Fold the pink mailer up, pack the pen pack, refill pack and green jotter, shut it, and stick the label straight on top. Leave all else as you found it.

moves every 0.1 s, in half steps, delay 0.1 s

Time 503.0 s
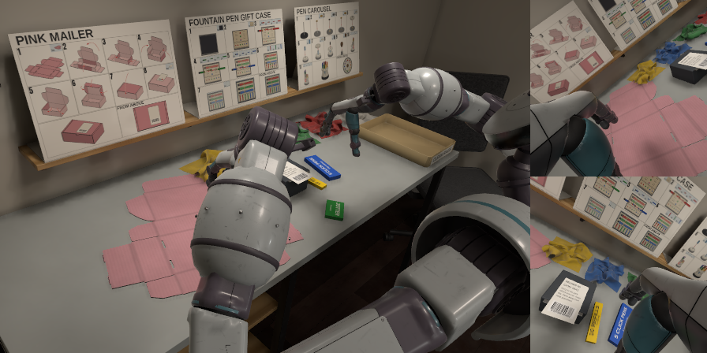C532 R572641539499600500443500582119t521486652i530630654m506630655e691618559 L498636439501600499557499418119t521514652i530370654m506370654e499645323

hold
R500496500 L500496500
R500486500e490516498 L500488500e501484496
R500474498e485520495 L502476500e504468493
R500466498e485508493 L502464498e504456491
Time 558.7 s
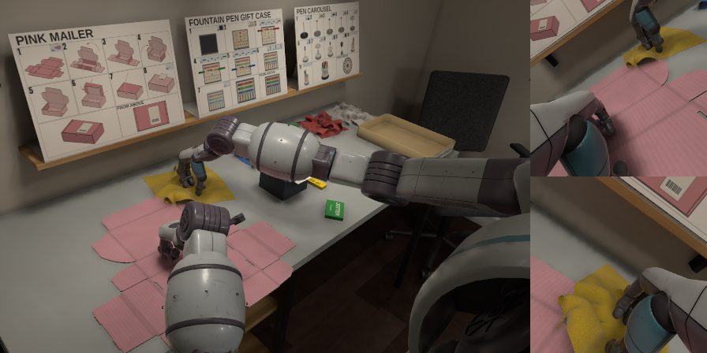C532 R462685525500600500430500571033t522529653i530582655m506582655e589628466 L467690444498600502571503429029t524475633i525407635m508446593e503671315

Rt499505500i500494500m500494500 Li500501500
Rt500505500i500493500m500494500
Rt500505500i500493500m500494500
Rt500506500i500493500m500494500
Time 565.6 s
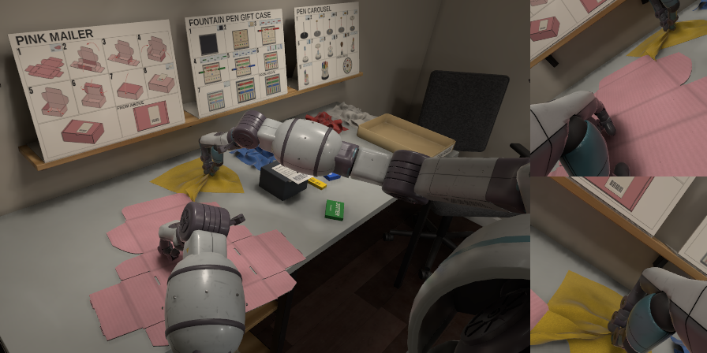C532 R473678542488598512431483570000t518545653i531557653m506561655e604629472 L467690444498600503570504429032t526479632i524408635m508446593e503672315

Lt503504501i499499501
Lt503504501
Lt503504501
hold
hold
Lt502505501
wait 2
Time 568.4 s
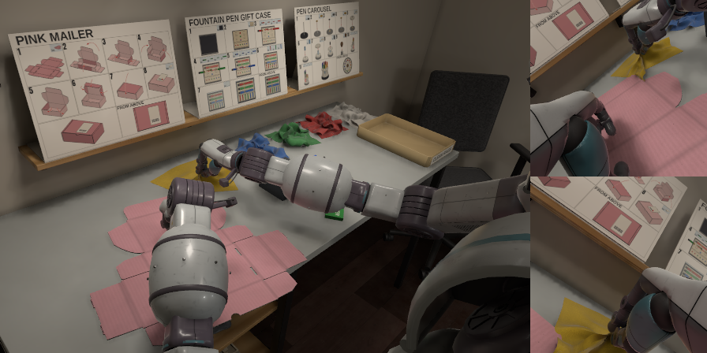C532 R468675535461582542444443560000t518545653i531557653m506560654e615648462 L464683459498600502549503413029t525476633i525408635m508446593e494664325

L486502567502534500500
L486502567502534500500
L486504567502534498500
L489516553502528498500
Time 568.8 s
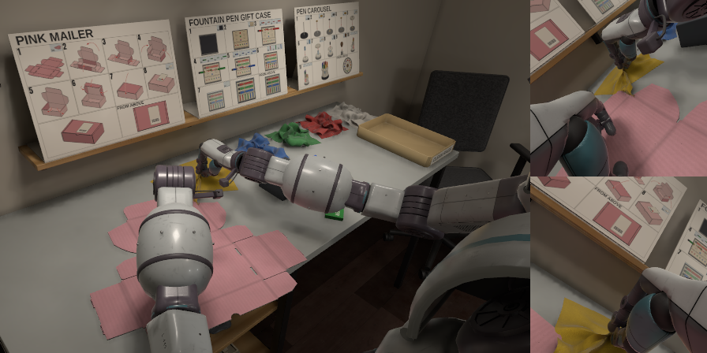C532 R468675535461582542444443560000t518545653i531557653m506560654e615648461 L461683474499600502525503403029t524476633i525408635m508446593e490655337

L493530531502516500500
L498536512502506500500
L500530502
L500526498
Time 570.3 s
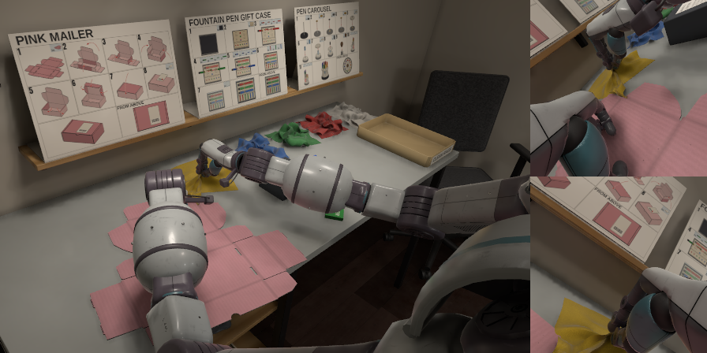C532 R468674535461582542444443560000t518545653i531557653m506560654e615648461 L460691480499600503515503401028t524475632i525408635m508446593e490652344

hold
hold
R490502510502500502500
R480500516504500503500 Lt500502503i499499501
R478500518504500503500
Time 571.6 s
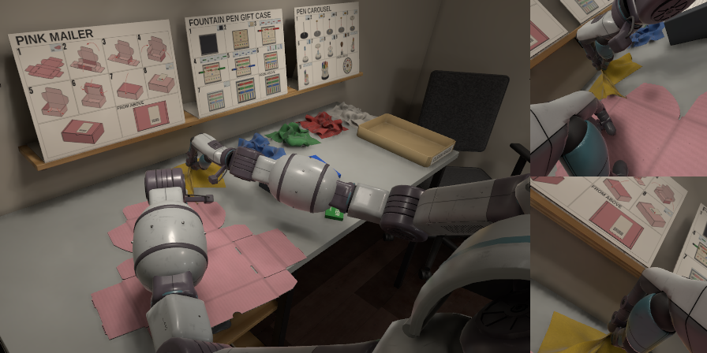C532 R459673543456577546447436556000t518545653i531556653m506562655e603647458 L460690480499600503515503401028t524474633i524407635m508446593e490651344

R491500523502500502500e489488506
R491500523
R493502523 Lt501506502
R491500523 Li500501500
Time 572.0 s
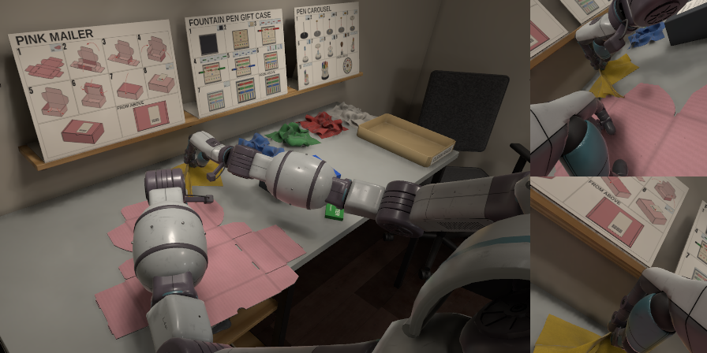C532 R457673546455577546448436556000t518544654i531556653m506563656e600644459 L459690481499600504515504401028t524474633i524406635m508446593e490652344

R493500523
R494500517 Lt501507503i500502500
hold
hold
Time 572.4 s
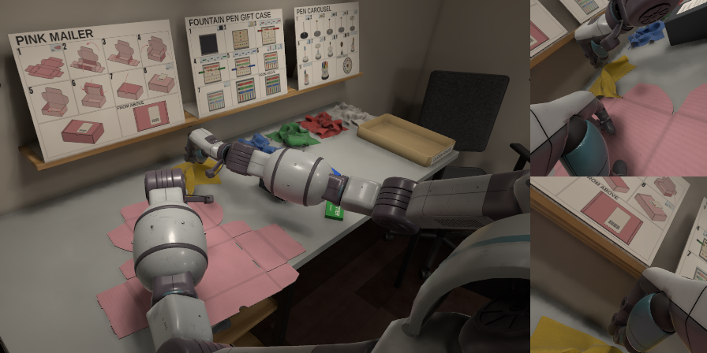C532 R456672549455576547448435556000t517549652i530552651m506560654e598643460 L460690481499600504515504401028t524475633i524407635m508446593e490651344

Lt501507503
R498502500 Li500501500
Rt507514496i499502500m500499498
R498502500i499502500
R498502498t507513496i499502500 Li500501500
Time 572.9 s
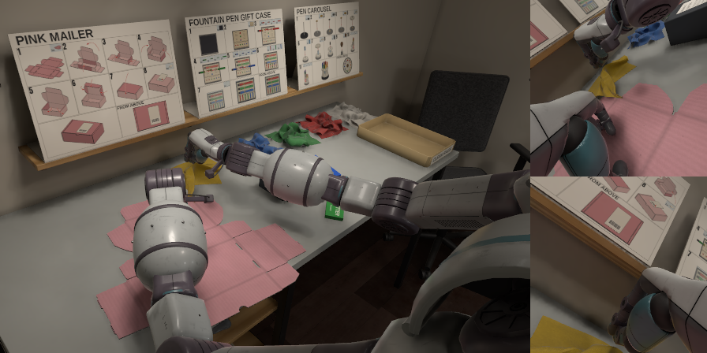C532 R456672549455576547448435556000t516549652i530553651m506562654e598643459 L460690481499600503515503401028t524475633i524408635m508446593e490651344

Rt506509497i501504500m500499499 Lt501508503
Rt505502499i502508502m500501500
Rt504499500i502508502m500501501 Li500501500
Li500501500
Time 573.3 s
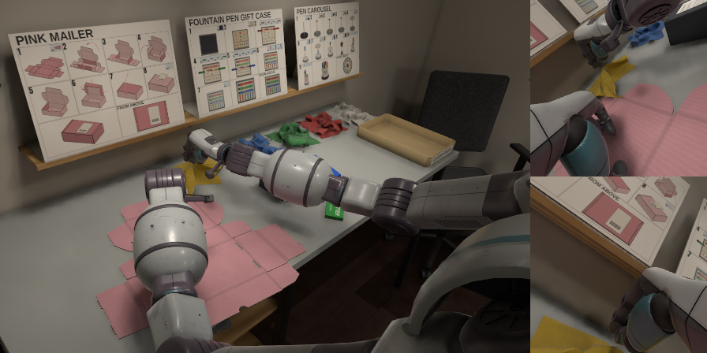C532 R456672548455576547448435556000t516550651i531558652m505564654e598643459 L460690481499600503515503401028t524475633i524408635m508446593e490651344

R499500496497492495500t502496501i501506502m500503501 Lt501508504
R503498486494480489500t501486501i502516502m500515501
R508494483493472486500t501474501i501532502m500522500
R510496482489468483500t501473501i500530500m500525500 Lt501509503
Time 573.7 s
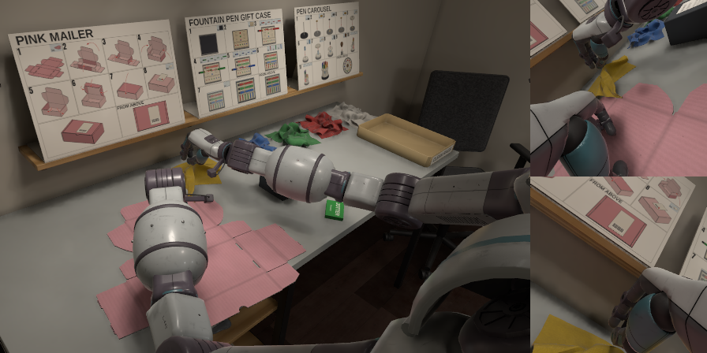C532 R456672546455579543442438553004t519544653i532568655m505569655e601639464 L460690481499600503515503401028t524475633i525409635m508446593e490651344

R508496479489468483500t501482500i498519498m500516499 Li500499500
R508496481489468485500m500512500
R510500484489472485500 Lt501508502
R508498491490480488500t501500500i499500500
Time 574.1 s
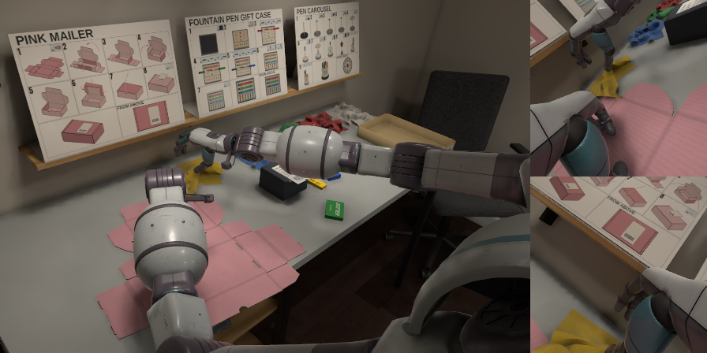C532 R457670540456586526423449539057t520519653i531597654m505595655e608615480 L460690481499600503515503401029t524476633i525408635m508446593e490651344

R507500495494484491500 Lt501507501
R504500493493486492500
R502500490493486492500e480418518
R503498496495488493500e479424512 Lt502506500
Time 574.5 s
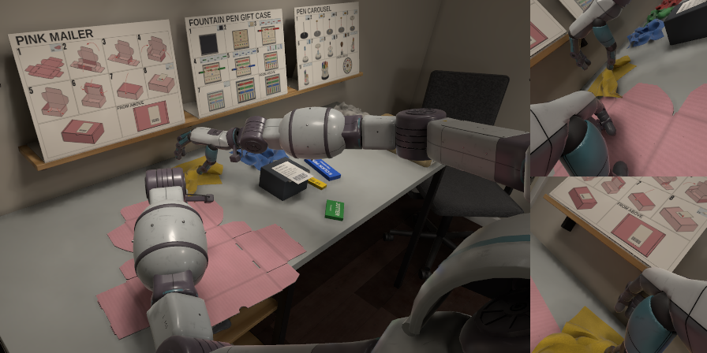C532 R458670537459589518416455531058t521519653i530597654m505597655e605599485 L460690481499600503515503401029t524476633i525408635m508446593e490651344

R506498501498492491500e484448507 Lt502507500
R505498497498490491500e491474502 Lt502508500
R500502488497488493500e496498499 Lt503508501i499499501
R496500489497486495500e499516496 Lt503508501
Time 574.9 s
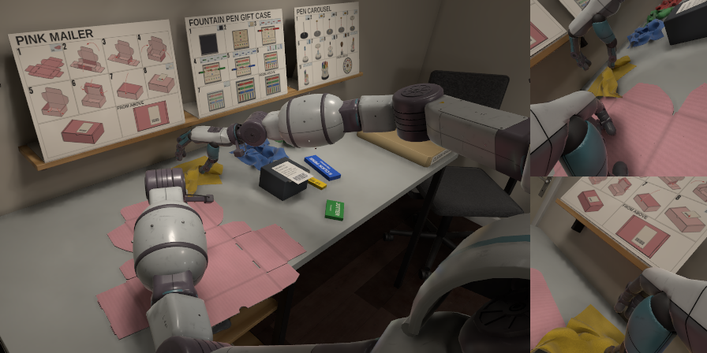C532 R459670537462592514412460524058t521519653i530597654m505597655e603592486 L460691481499600503514503401030t524477632i525408635m508446593e490651344

R496502489497486493500e501530494 Lt503509501
R497502487498482489500e498540491 Lt504509501
R497504483497476485500e484538487 Lt504509500
R498504479497470485500e471524484
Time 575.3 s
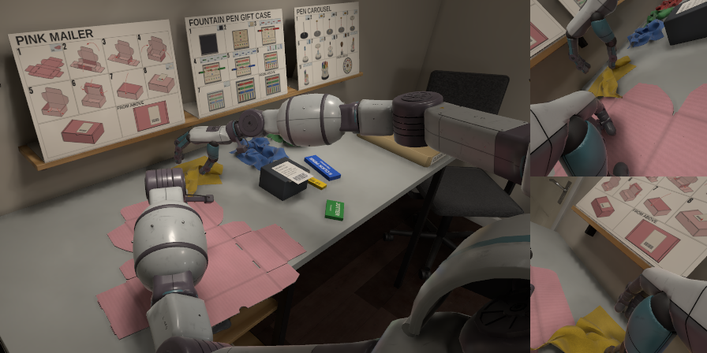C532 R459670534466594509408465515058t521519653i530597654m505597655e602597484 L460690481499600503514503401031t525478632i524408635m508446593e490651344

R497506477499468484500
R497508477499468484500 Lt504508500
R495510476500468482500
R495510476502468482500
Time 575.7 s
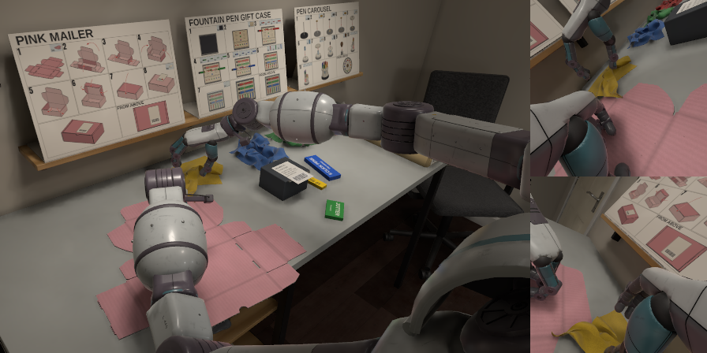C532 R459671528476597502403476493058t521519653i530597654m505597655e595600481 L459690481499600503514503401033t526479632i524408635m508446593e490651344

R493508476502468482500
R495510476502468482500
R493510476502468480500
R496516481501474484500
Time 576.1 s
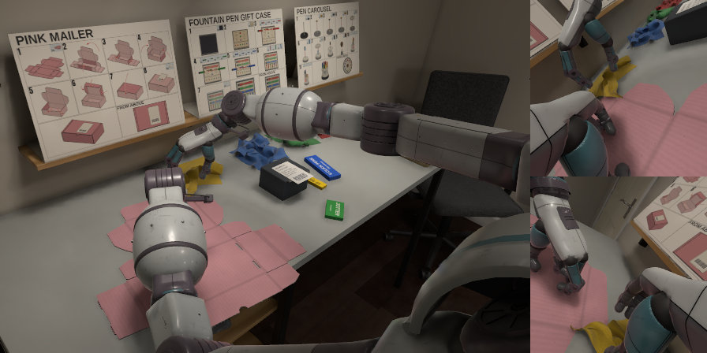C532 R459673522487599499406488469058t521519653i530597654m505597655e580600474 L459690481499600503514503401033t526480632i524408635m508446593e490651344

R495522487500484488500
R502530492502492492500
R500526490501496494500e465504470
R504518501e483504484 Li500500499
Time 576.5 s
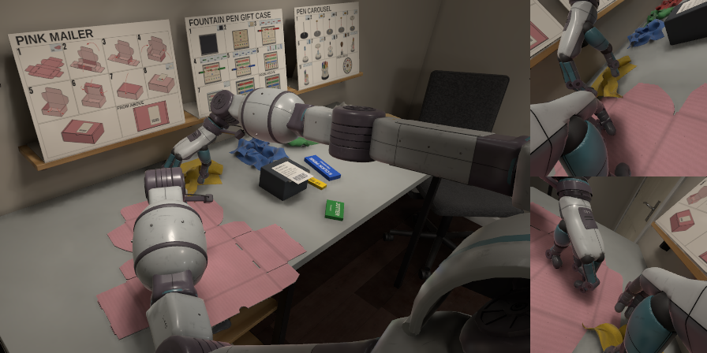C532 R459677518495600498411494455058t521519653i530597654m505597655e561598461 L459690481499600503514503401033t527479632i524408635m508446593e490651344

Re491500492
hold
hold
hold
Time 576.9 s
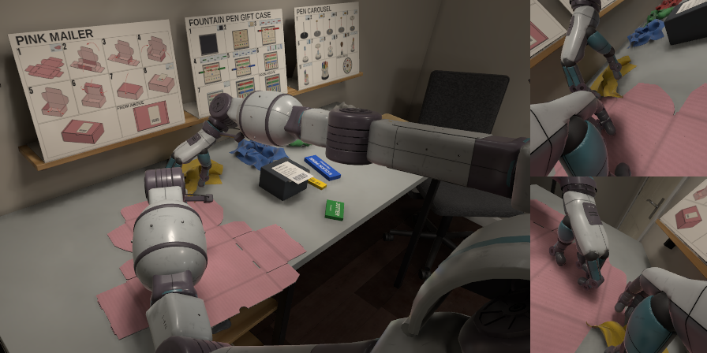C532 R460679518497600498411496455058t521519653i530597654m505597655e559599459 L459690481499600503514503401033t527480632i524408635m508446593e490651344

R500502502500500500500 Li500500501
hold
R496506507504502501500
R497508504509506504500
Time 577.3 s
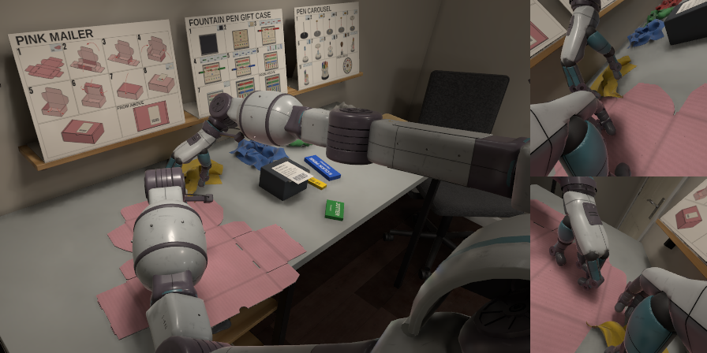C532 R460679518497600498411496455058t521519653i530597654m505597655e560599460 L459690481499600503514503401033t527480632i524408635m508446593e490651344

R503506496511508504500
R508504493511508506500
R504504493509508508500
R497506493514512509500
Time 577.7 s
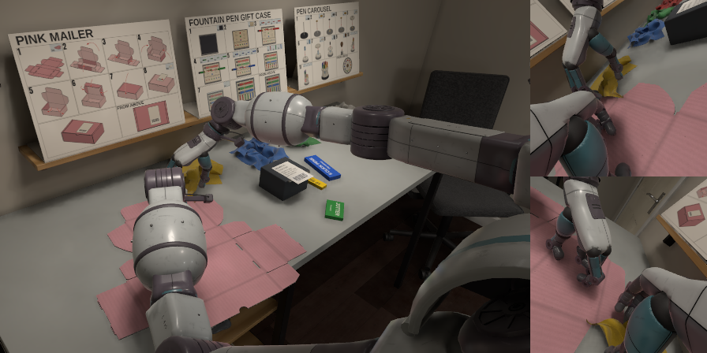C532 R460680519495600506409498459058t521519653i530597654m505597655e577601472 L459690481499600503514503401033t527480633i524408635m508446593e489651344

R499508496522516513500e573484542
R501508496524518513500
R503508496524518513500
R501516494522514513500
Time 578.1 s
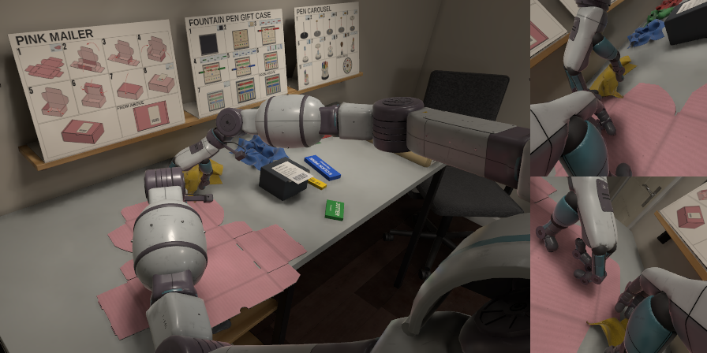C532 R460680518489597522405496470058t521519653i530597654m505597655e591597480 L459690481499600503514503401034t528481633i524408635m508446593e490651344

R499518496518510510500
R498520498509506506500
R498520500
R500516502
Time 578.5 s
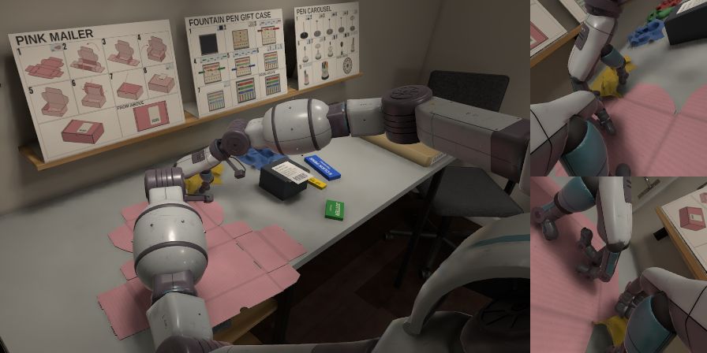C532 R460683518485592535403493477058t521519653i530597654m505597655e595593483 L460690481499600503514503401034t527481633i524408635m508446593e490651344

hold
hold
Rt500503500i500497500m500496499
Rt500505500i500495500m500494499
Lt502507500
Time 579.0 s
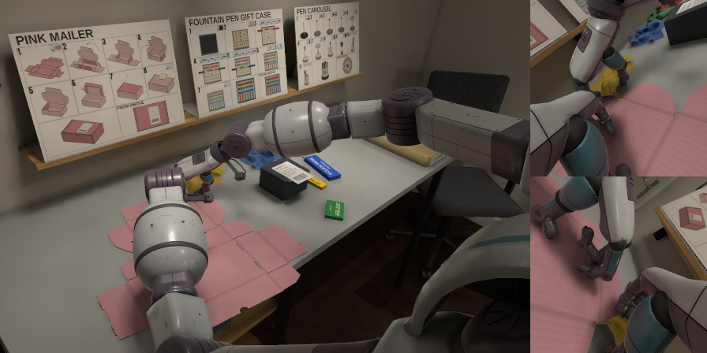C532 R460684518484592535403492478057t521519653i530597654m505596655e596594483 L460690480499600503514503401033t527480633i524408635m508446593e490651344

Rt501505500m500495500
Ri500495500m500496500
Rt500504500m500496500
Rt500504500m500496500
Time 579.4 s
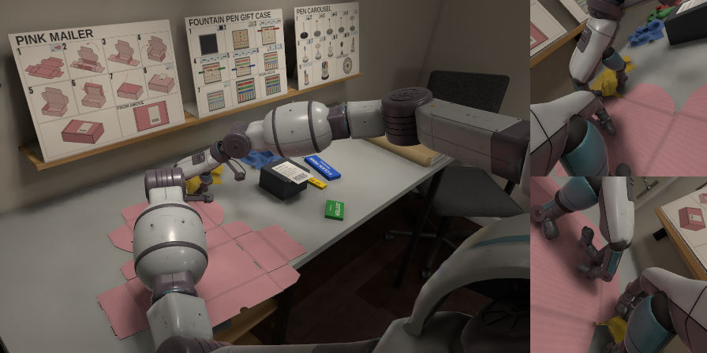C532 R459684517484592535403492477048t521524653i530595655m505589654e596594483 L460690480499600503514503401033t527480633i524408635m508446593e490651344

Rt500504500i500495500m500496500
Rt500504500m500496500
Rt500504500i501495500m500496500
Rt500504500i501494500m500496500
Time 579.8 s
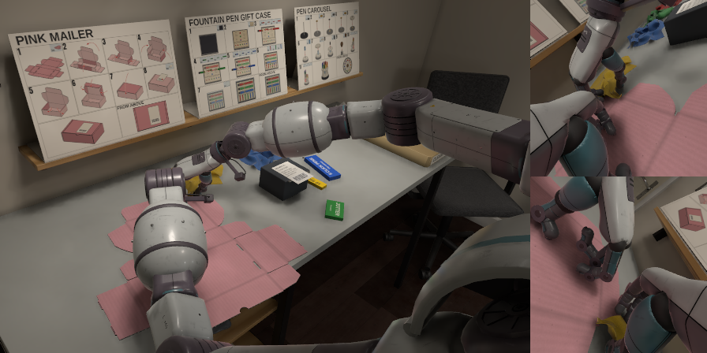C532 R459684517484592535403492477040t521529653i529594655m505584654e596594483 L460690480499600503514503401033t527480633i524408635m508446593e490651344

Rt500504500m500496501
Rt500504500i500493499m500496500
Rt500504500i500493499m500495500
Rt500504500m500494500
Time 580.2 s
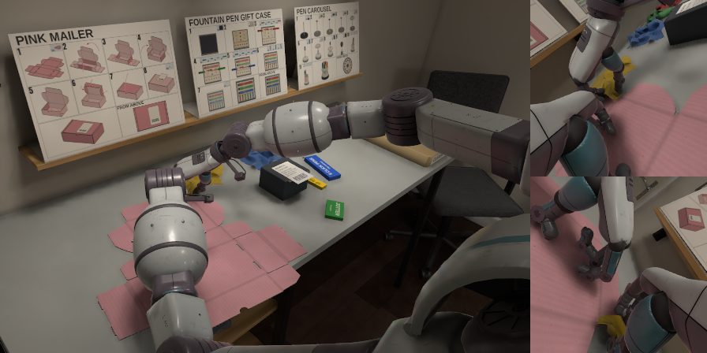C532 R459683517484592535403491477032t522534653i530592655m505580655e596594483 L460690480499600503514503401034t527480633i524408635m508446593e490651344

Rt500503500
Rt500504500i500495500m500495500
Rt500504500m500494500
Rt500504500m500494500
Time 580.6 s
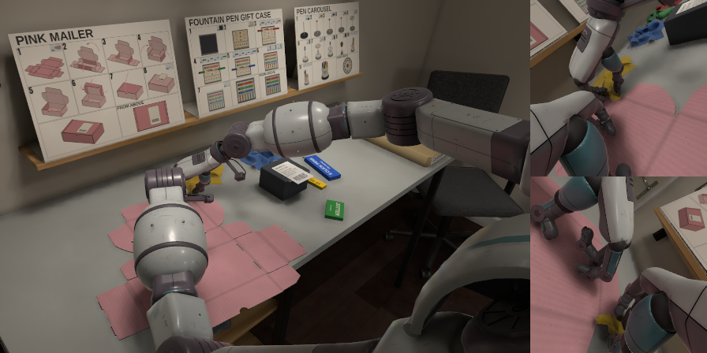C532 R459683517484592535403491477023t522538653i529590655m505573655e596594483 L460690480499600503514503401034t527481633i524408635m508446593e490651344

Rt500504500i501493500m500494500
Rt499504500m500494500
Rt499504500i501492500m500494500
Rt500504500i500491499m500495500
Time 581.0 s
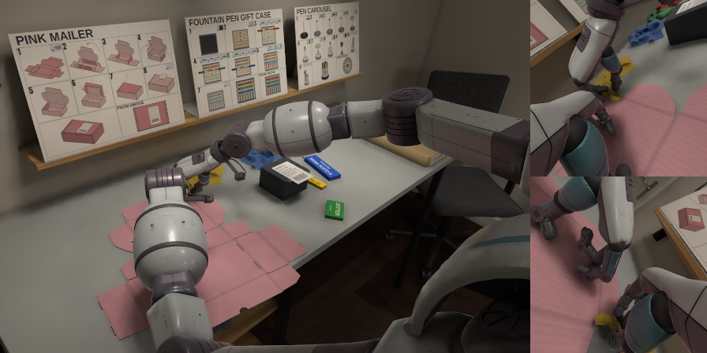C532 R459683517484592535403491477014t522543653i530588656m505566655e596594483 L460690480499600503515503401034t528481633i524408635m508446593e490651344

Rt500505500i500490499
Rt500505500i500489499
Rt500505500
Rt500506500i500490499
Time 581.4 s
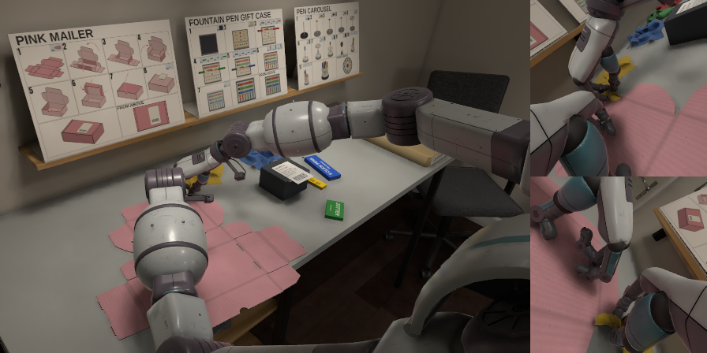C532 R459683517484592535403491478004t521548654i529583656m505561655e596594483 L460690480499600503514503401034t527481633i524408635m508446593e490651344

Rt500506499i500489498
Rt500507499i501489498
Ri501490499
Rt500502499
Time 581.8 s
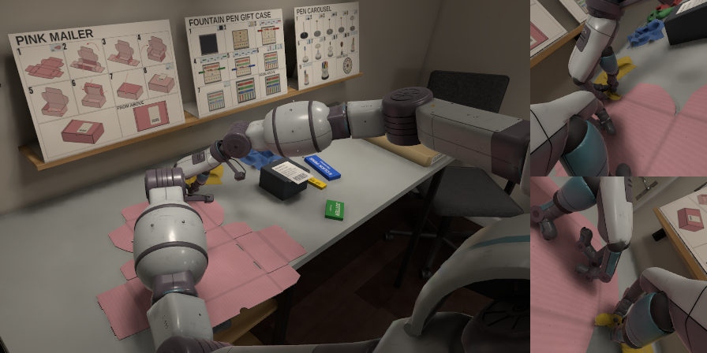C532 R459683518484592535403491478000t522551654i530576655m505563656e596594483 L460690480499600503514503401034t527481633i524408635m508446593e490651344

Ri500491499
Ri500489499
Rt499502499i500489498
Ri500487498
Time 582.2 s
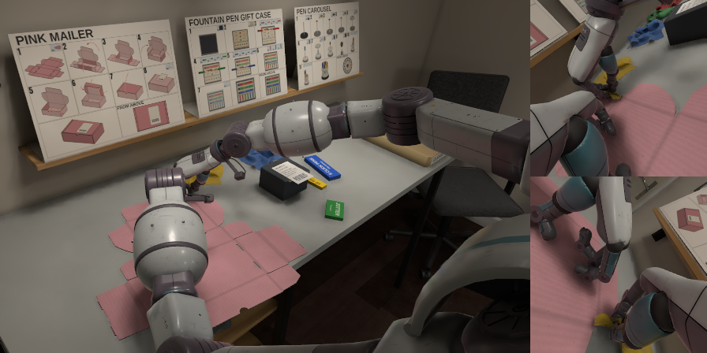C532 R459683517484592535403491478000t522550654i530573657m505562656e596594483 L460690480499600503514503401034t528481633i524408635m508446593e490651344

Rt500513496i500485495m501495497
Rt502526490i499478491m501491495
Rt504537483i498471487m502487493
hold
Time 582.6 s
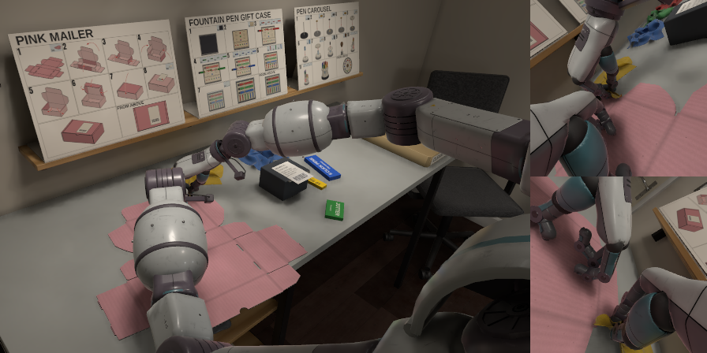C532 R459683517484592535403491478000t522551654i530569656m505562655e596594483 L460690480499600503514503401034t527481633i524408635m508446593e490651344

hold
Rm498486492
hold
hold
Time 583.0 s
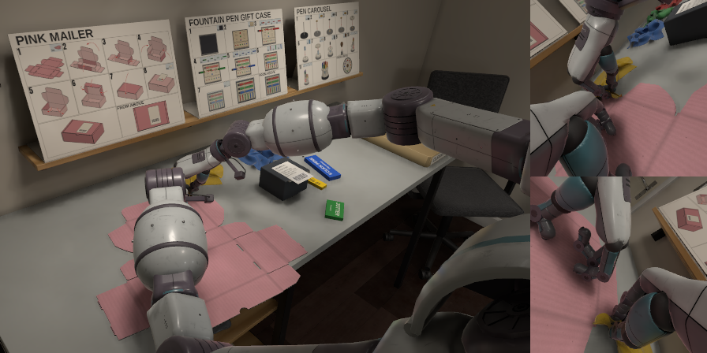C532 R459682518484592535403491478000t524552654i532568656m511562656e596594483 L460690480499600503514503401034t527481633i524408635m508446593e490651344

R502520500
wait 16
R503508505 L498530498
R505498507e501488504 L498532498
R504486511
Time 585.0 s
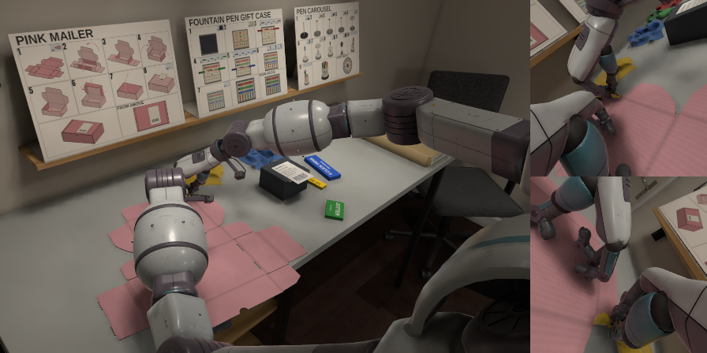C532 R459682518484592535403492478000t524552654i533568656m511562656e596593483 L460690480499600503515503401034t528481633i524408635m508446593e490651344

R503478513t501532485i496475489m496487493 L501534496
R508476518498504498500t502535483i496473487m496486492
R514476523496510499500
R522484531490518500500
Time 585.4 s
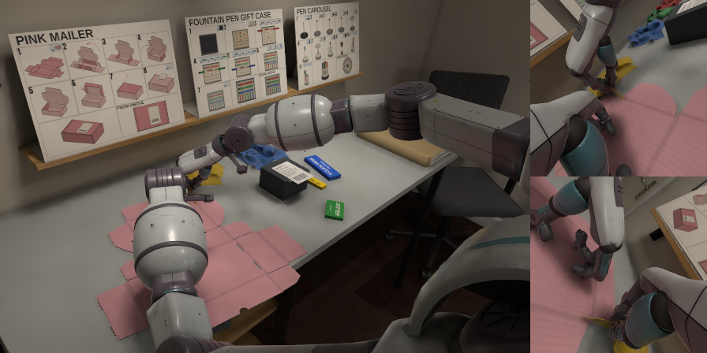C532 R462677521486593535402493480000t522552653i529569656m504556653e598589485 L460690481499600503515503401035t528482633i524408635m508446593e490651345

R530506531486526499500t503529487i499475490m502496498
R533510536486530499500t502522491i500479492m501502501e515484507
R532510535486530499500t501515494i497484494m500504502
R528510532486528499500i493488495
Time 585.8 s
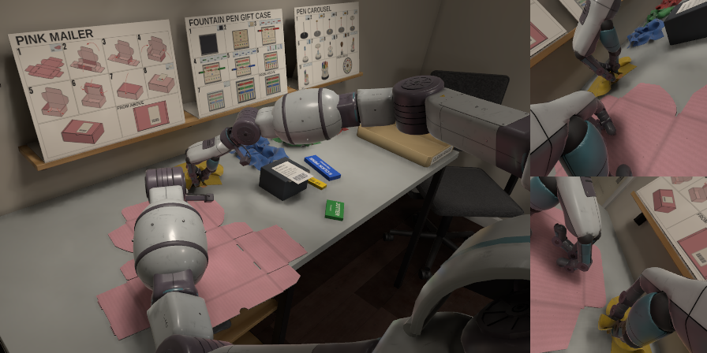C532 R469676527492596528400492500000t521556652i535567656m507554651e602586486 L460690481499600502515502401035t528482633i524408635m508446593e490651345

R527520528488524498500
R516526522494516499500i497485494
R506532511
R499524504498502500500
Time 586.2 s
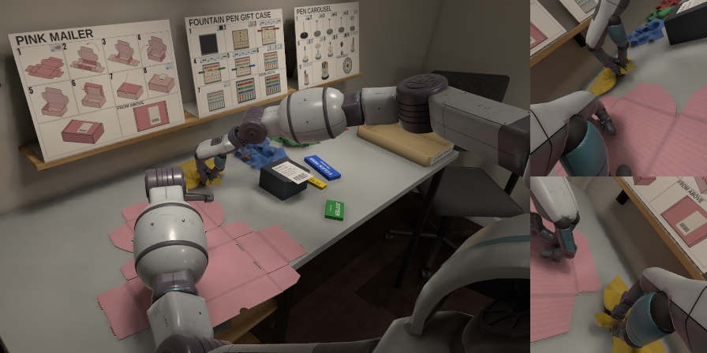C532 R474679531496597522401493515000t520556652i532569656m506554651e603587487 L460690481499600502515502401035t528482633i524408635m508446593e490651345

hold
Li500500499
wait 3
R497508504
Li500500501
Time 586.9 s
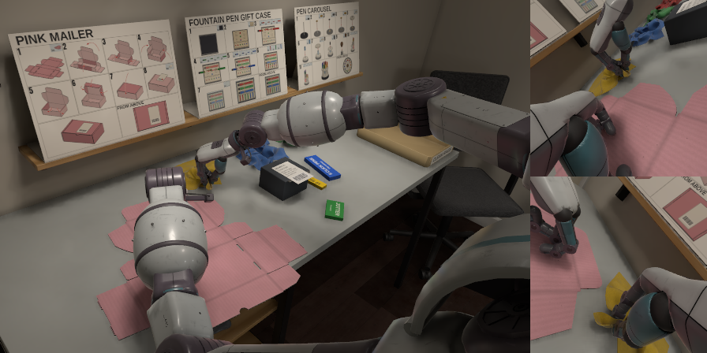C532 R474682532496598521402493516000t520557652i532569656m506554651e603589486 L460690481499600502515502401035t528482633i525408634m508446593e490651345

hold
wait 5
Rt502503498i497492496m499508502
Rt501482502i498510499m499522504
Rt501467502i498523499m499541506
